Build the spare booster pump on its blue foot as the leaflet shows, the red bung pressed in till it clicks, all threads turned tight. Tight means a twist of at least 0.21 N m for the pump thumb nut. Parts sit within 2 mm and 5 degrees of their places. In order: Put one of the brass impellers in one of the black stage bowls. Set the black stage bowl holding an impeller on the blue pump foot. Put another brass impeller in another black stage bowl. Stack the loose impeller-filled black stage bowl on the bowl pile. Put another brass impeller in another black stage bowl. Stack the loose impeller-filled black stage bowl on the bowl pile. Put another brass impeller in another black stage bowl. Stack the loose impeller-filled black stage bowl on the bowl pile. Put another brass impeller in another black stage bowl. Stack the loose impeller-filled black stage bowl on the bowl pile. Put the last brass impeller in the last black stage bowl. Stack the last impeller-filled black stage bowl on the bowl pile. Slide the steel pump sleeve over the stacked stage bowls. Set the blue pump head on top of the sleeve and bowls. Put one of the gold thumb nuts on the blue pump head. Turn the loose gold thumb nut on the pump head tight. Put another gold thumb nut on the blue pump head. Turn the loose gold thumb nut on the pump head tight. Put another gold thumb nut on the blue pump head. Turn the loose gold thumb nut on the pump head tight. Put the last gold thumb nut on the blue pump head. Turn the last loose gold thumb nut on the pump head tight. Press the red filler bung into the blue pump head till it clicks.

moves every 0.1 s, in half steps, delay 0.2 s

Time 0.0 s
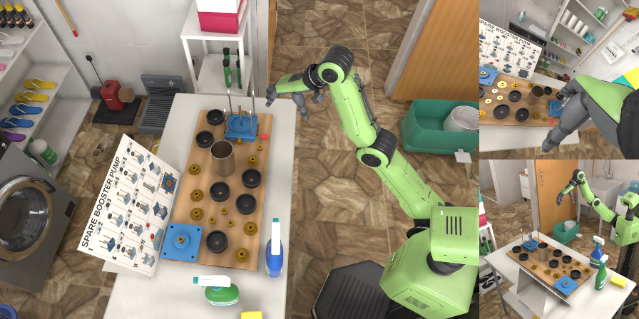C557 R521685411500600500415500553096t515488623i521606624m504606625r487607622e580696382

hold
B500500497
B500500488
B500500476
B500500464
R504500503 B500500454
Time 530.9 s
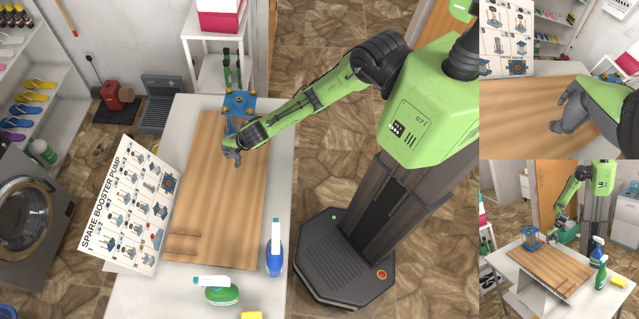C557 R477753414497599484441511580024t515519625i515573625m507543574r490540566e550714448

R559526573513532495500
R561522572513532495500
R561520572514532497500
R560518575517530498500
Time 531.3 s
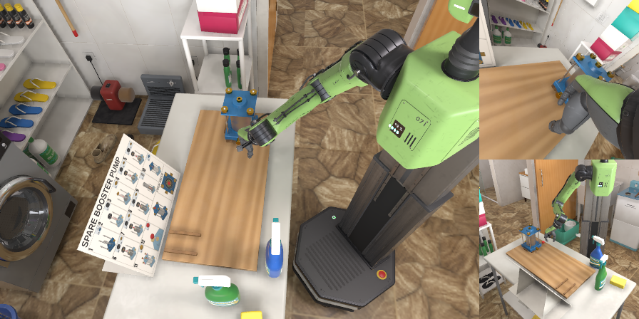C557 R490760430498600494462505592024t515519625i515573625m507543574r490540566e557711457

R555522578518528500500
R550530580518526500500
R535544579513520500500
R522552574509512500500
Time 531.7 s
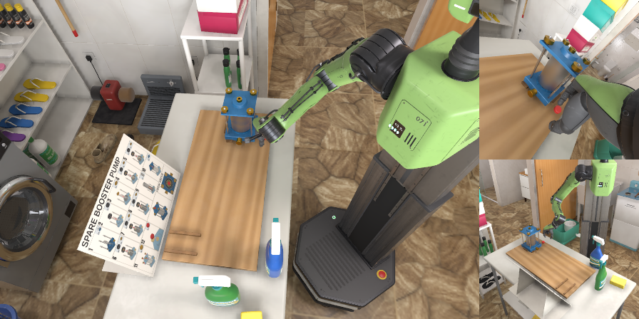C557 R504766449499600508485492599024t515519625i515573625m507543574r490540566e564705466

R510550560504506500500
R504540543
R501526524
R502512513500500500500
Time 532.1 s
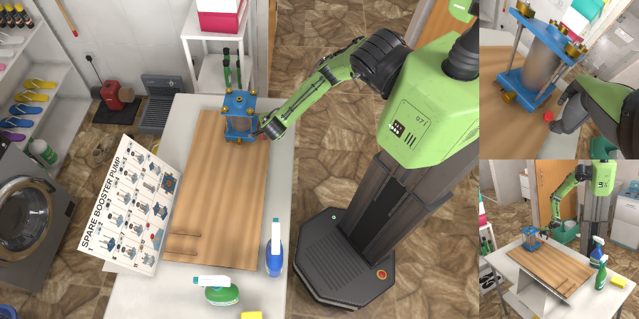C557 R507775461499599512491488599024t515519625i515573625m507543574r490540566e566703469

R500504504
hold
hold
hold
hold
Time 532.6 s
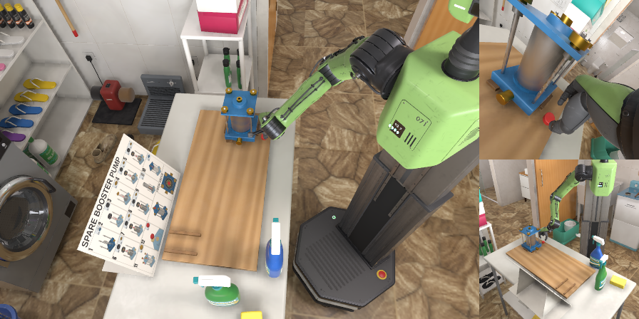C557 R507778464499599512491488599024t515519625i515573625m507543574r490540566e567703469

hold
hold
hold
R499498498
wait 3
R500508500500506500500
R500518500500514500500
R501528497500520500500
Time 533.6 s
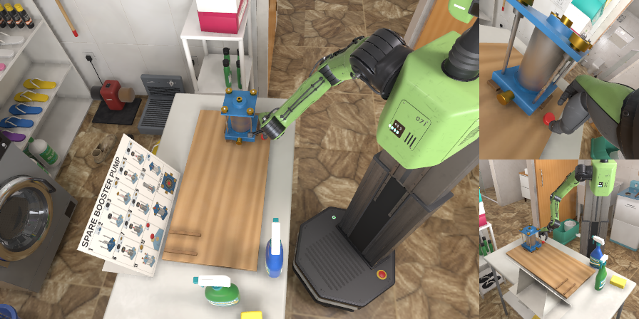C557 R507778464499599512492488599024t515519625i515573625m507543574r490540566e566703469

R500534496500522500500
R498530496500520500500
R499524498500516500500
R500516500500510500500
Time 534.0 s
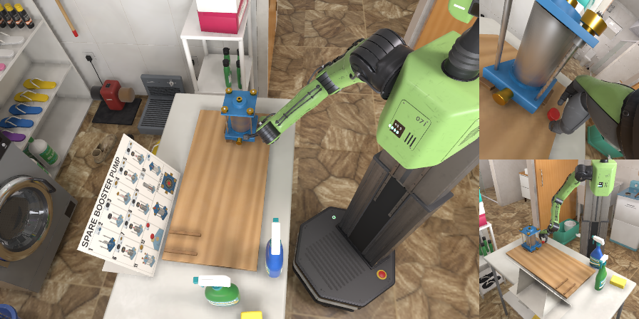C557 R507784463501599512506488599024t515519625i515573625m507543574r490540566e565708463

R501508502
hold
hold
Rt500506500i500497500
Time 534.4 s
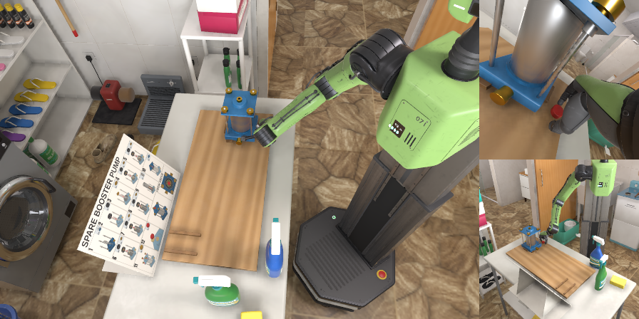C557 R507787463502599512512488598024t515519625i515573625m507543574r490540566e563710460

Rt500513500i500489500
Rt500513500i500489500
Rt500502499i500496500
Rt501505498i501495498m500500499r500500499
Rt501511496i502490496m500500497r500500497
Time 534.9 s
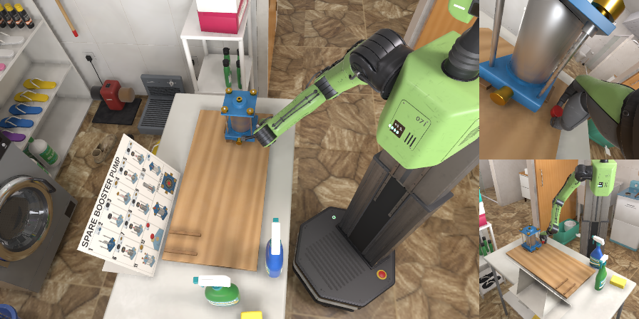C557 R507787463502599512512488599012t515528625i515567626m507543574r490540566e563710460

Rt501517495i502486495
Rm500500497r500500497
Rt501515496i501487497m500500497r500500497
Rm500500497
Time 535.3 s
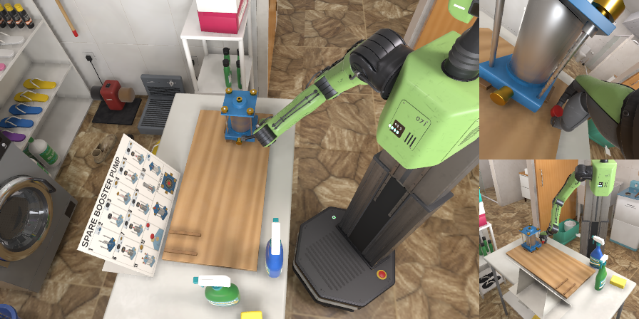C557 R507787463502599512512488599011t515529624i516566625m507543572r490540563e563710460

Rm500500497r500500497
Rm500500497r500501497
R499490503501496502500
R498480505501488502500m500500497r500501498
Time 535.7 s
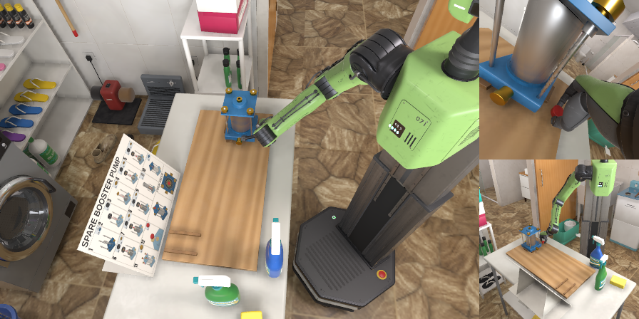C557 R507787463502599512512488599011t515529624i515566625m507543569r490540560e563710460

R498468505500478500500
R499460503500472500500m500500497r500501498
R502456499500472500500
R503458496500472500500
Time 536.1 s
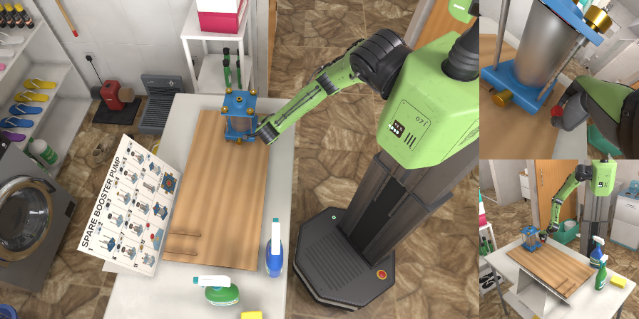C557 R506783464500599512503488599011t515529624i515566625m507543565r490541557e565707464

R504468494500478500500m500502499r499501499
R504480494499486498500
hold
R500498500500498500500
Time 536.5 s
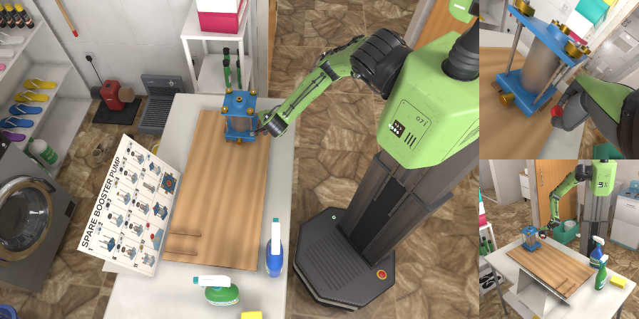C557 R507774464498599512484488598011t515529624i515566625m507544563r490542556e567700472

R500500500
hold
hold
B500500491
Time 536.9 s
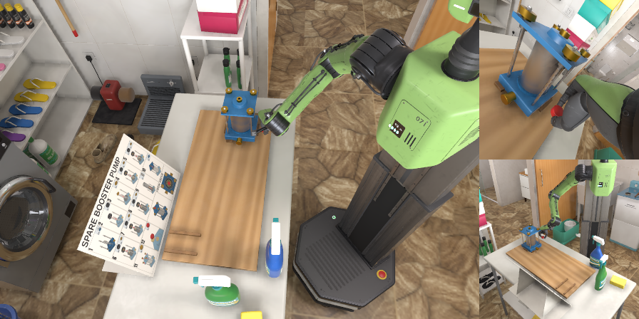C557 R507773463497599512481488597011t515529624i515566625m507545563r489543555e567699473

B500500475
B500500457
R504500503 B500500444
B500500436
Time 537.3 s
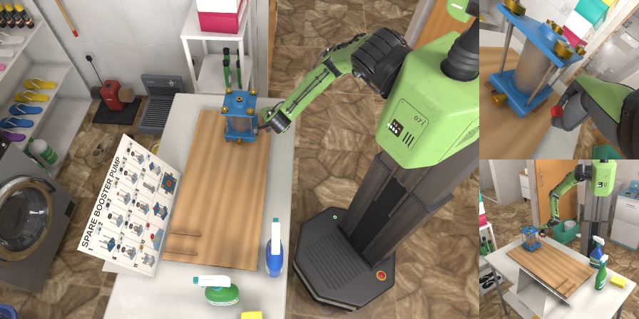C557 R510773468498599512486488598011t515529624i515566625m507545563r489543555e570699475

B500500433
B500500436
B500500444
B500500457
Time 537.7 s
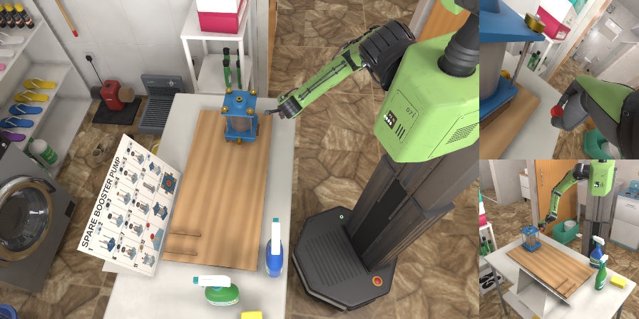C557 R529773485500599512504488599011t515529624i515566625m507545563r489543555e587698480

B500500473
hold
R496498497
hold
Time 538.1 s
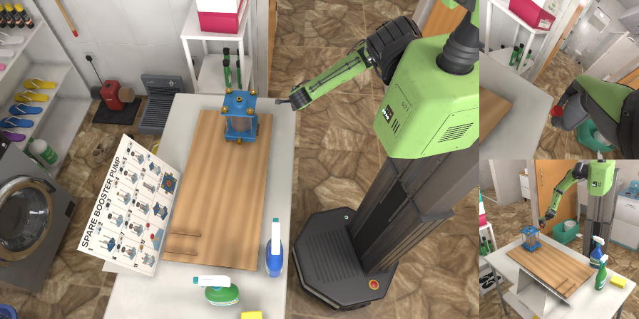C557 R541773494502599512516488598011t515529624i515566625m507545563r489543555e600698482

hold
hold
R489490496500496500500
R474478493501492502500
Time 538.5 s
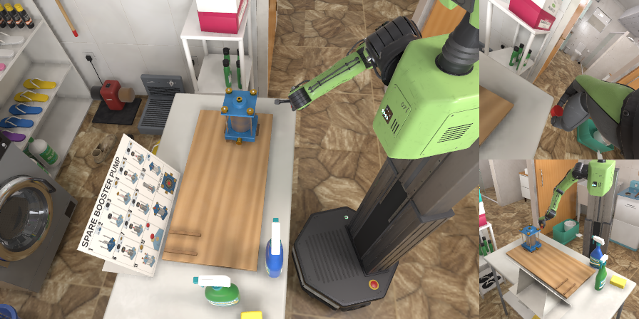C557 R540773493502599512515488598011t515529624i515566625m507545563r489543555e600699482

R454462490502486504500
R439448486502482504500
R432438481502478504500
R433430478504476504500
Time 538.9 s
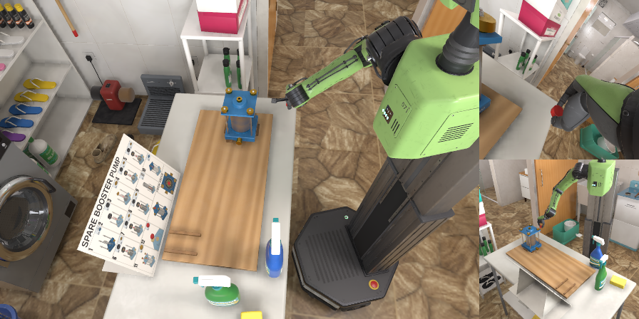C557 R533767492499599513508488599011t515529624i515566625m507545563r489543555e598698484

R435426477504474504500
R435424477504474504500
R435426477506474504500
R435426477505474502500
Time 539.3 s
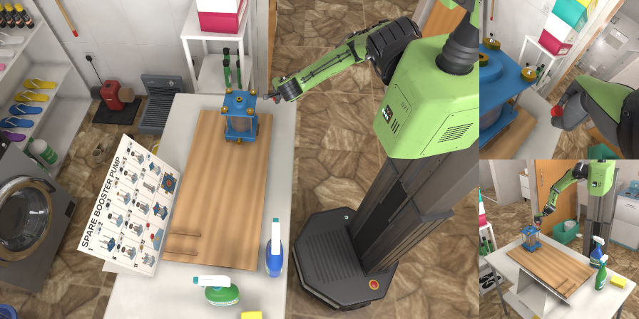C557 R516750486493599515488484598011t515529624i515566625m507545563r489543555e588695488

R430432477504474500500
R422442479504474498500
R414464481500476496500
R411488484495478491500
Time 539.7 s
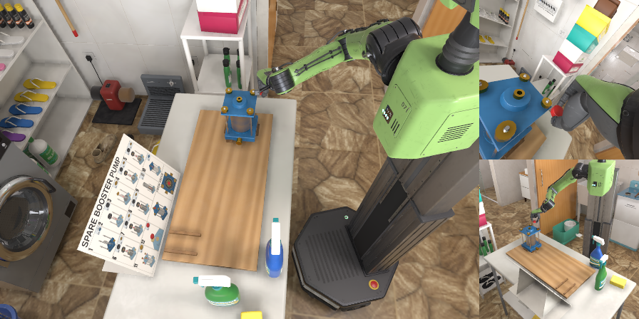C557 R501736482490598517469481593011t515529624i515566625m507545563r489543555e578696487

R425504484494484492500
R444512488493488495500t501513496
R469510491i503486495
R485504497497496499500
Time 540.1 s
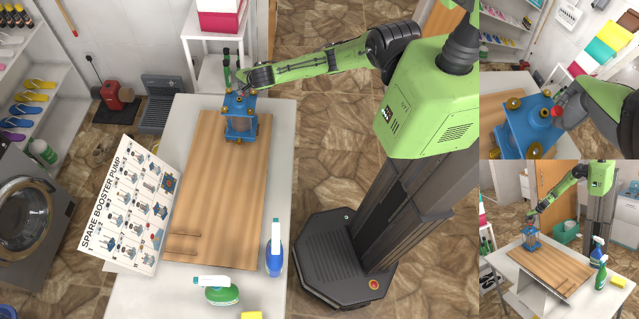C557 R485735478494599511457487589011t515529624i515566625m507545563r489543555e567703478

hold
hold
Rt501515496i501488497
R499500498
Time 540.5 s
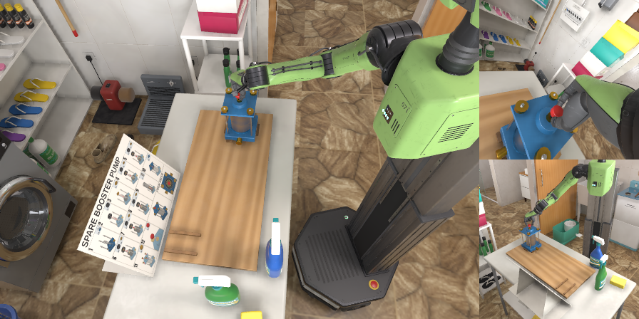C557 R483736478495599510455488589012t515528624i516565624m507545563r489543555e566704477

hold
hold
hold
hold
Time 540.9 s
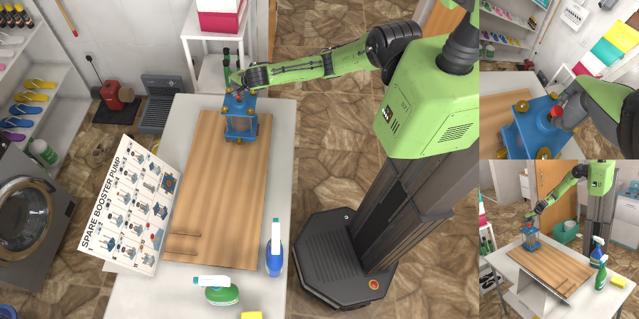C557 R483736477494599510455488589011t514529624i515566625m507545563r489543555e566704477

hold
R503500501
hold
Rt503514496i502486496
R500500500
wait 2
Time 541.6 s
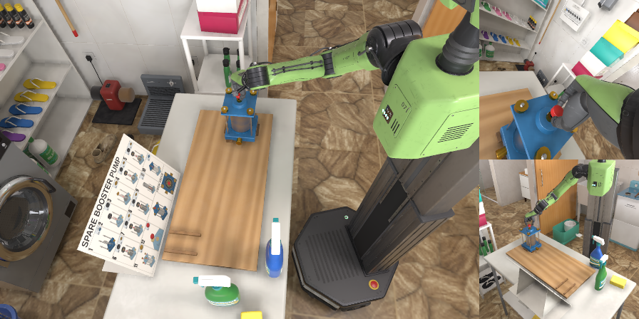C557 R483736478494599510455488589012t515529624i515566625m507545563r489543555e566704477

R500506500
R498510501499498498500
R498512501
R500510500500498500500
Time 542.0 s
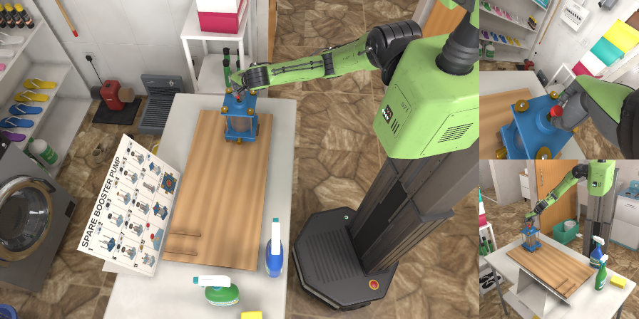C557 R483737478495599510455489589012t516529624i516566625m507545563r489543555e566704477

R500508500500496500500
R500506500
hold
R500506500
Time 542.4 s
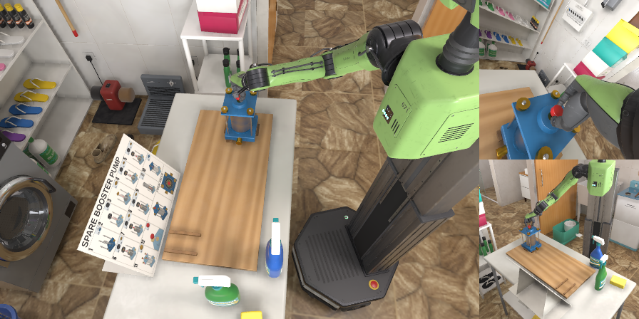C557 R483738478495599510453489588012t516529624i515566625m507545563r489543555e567704476

hold
hold
hold
hold
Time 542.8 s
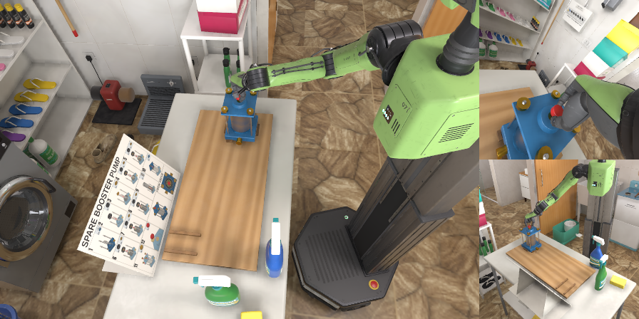C557 R483739478495599510453489587011t516529624i515566625m507545563r489543555e567704476

R499504498t500514496
hold
hold
R502504499
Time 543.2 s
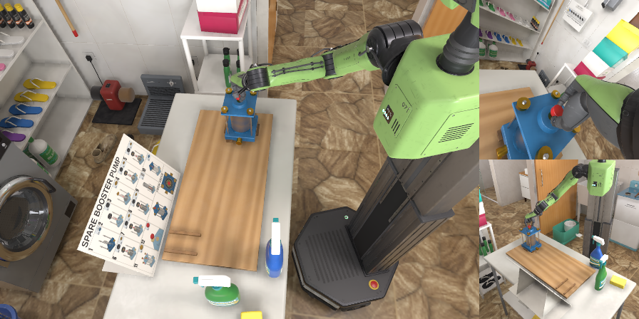C557 R483738478495599510453489587011t515529624i515566625m507545563r489543555e567704476

R504504500
R503504501500502500500
R501502502
R499502503500502500500
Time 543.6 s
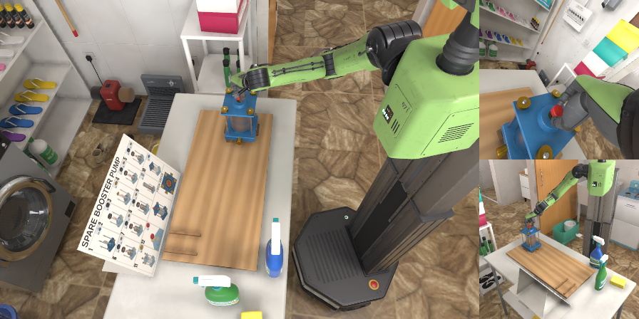C557 R483739478495599510453489587011t515529624i516566625m507545563r489543555e567704476

R497500504
R496500502
R496502500500498500500
R495502498500496500500t503514496
